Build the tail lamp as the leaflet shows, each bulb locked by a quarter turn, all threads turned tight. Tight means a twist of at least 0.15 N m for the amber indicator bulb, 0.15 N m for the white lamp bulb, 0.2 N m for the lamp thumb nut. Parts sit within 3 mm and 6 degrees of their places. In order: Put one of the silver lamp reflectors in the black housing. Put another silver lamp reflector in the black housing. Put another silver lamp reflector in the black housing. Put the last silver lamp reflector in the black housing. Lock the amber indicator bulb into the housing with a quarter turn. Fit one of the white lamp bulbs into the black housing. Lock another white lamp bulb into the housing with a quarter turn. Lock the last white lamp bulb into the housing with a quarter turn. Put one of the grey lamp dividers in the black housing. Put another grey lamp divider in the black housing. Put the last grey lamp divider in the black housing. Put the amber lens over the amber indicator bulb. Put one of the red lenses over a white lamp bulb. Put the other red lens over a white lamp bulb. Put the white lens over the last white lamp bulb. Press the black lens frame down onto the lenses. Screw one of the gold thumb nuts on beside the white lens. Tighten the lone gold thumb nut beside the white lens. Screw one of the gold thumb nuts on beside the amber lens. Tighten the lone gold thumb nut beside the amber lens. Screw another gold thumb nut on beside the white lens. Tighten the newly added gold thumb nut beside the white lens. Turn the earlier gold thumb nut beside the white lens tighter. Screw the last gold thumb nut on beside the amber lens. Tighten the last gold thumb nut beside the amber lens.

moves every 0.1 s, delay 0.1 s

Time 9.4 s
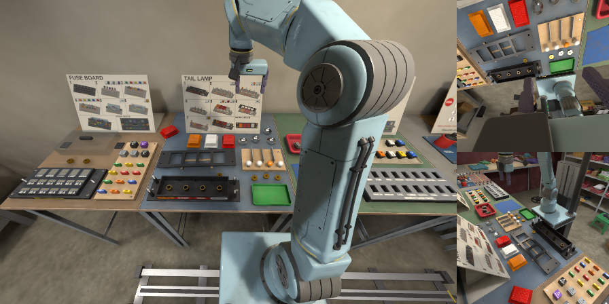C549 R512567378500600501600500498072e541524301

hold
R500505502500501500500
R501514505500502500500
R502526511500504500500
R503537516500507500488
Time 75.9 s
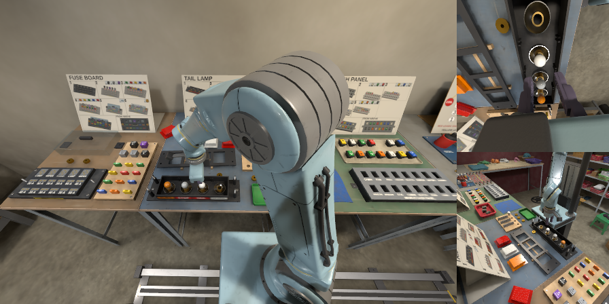C549 R475627334500600500512500401032e515524285

Re507510495
R500500500e508513494
Re507513494
Re506512495
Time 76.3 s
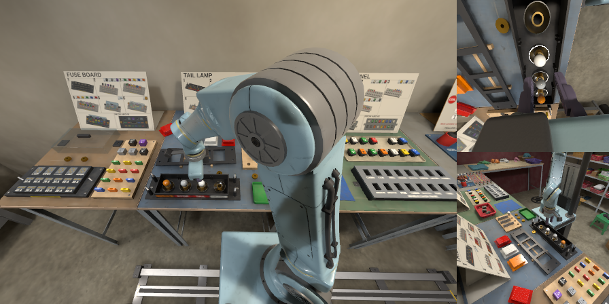C549 R475622334500600500511500401032e518523284

R500501500e505510497
Re503506498
hold
hold
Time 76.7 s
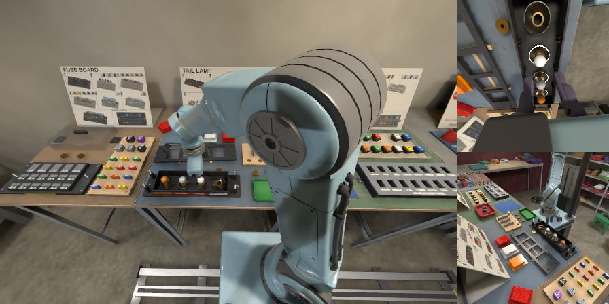C549 R475617334500600500512500401032e520522282

hold
hold
R508501503500497500500
R519502506500494500500
R532502510500489500500
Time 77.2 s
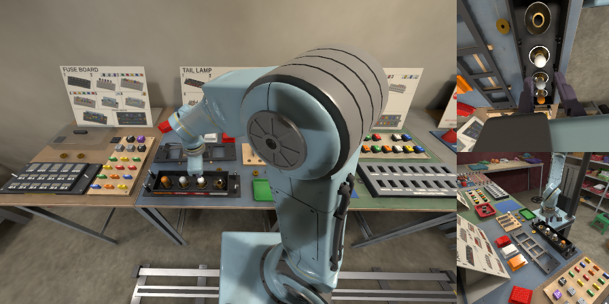C549 R477617335500600500513500401032e521522282

R541503513500485500503
R547504515500483500503
R548504515500483500500
R548504515500483500500
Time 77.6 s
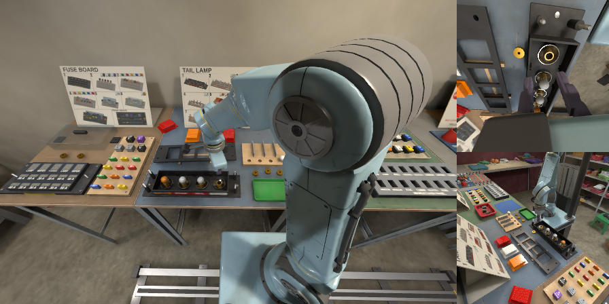C549 R494619340500600500533500406035e528520283

R548504515500483500500
R548504516500483500500
R548504515500483500500
R548505515500483500500
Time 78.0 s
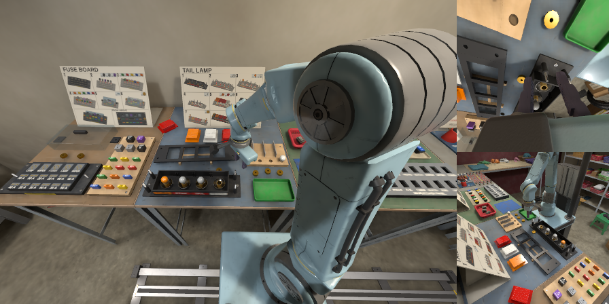C549 R515620346499600500557500417035e534519285

R548504515500483499500
R549504516501483499500
R548504516501483500500
R547504515500483500500
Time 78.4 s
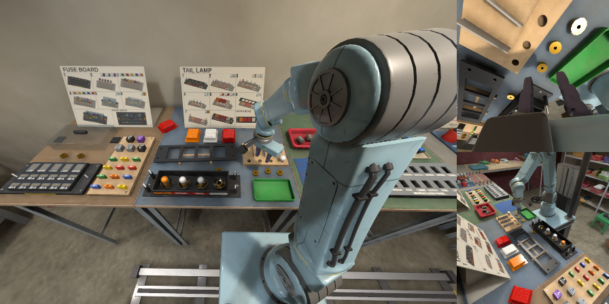C549 R536622353500600500576500435035e540520289

R544504514500484500500
R535503511500488500500
R524502508500492500500
R511501504500495499500
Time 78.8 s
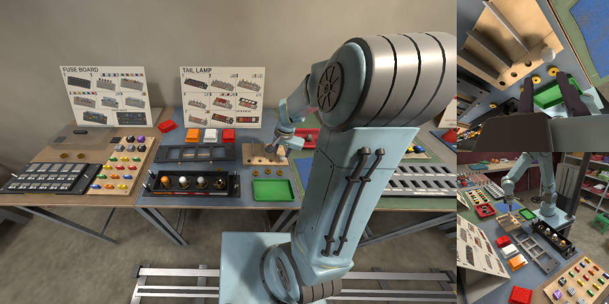C549 R555624359499600500589500454035e545522296

hold
R500500500501500500500
hold
hold
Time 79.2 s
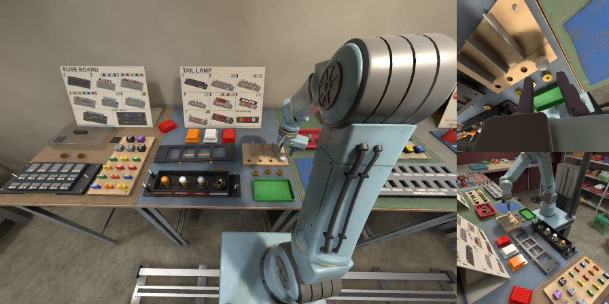C549 R558624360500600500591500458035e546522297

R501508501
R502517502
R503521502
R502520500
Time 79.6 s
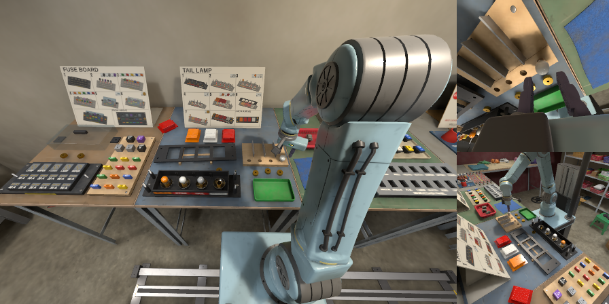C549 R558628360500600500591500458035e546523299

R502516499
R502512499
R502506499
hold
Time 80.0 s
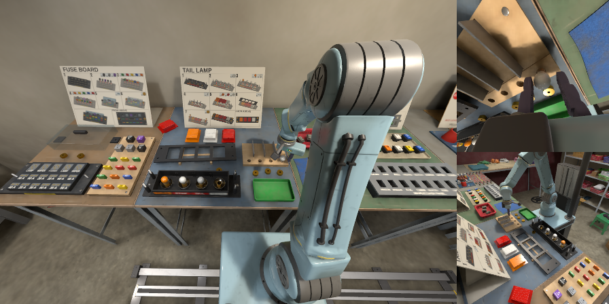C549 R559635360500600500591500458035e546525304

R500500500
R500500500500501499479
hold
R500500500499500500500
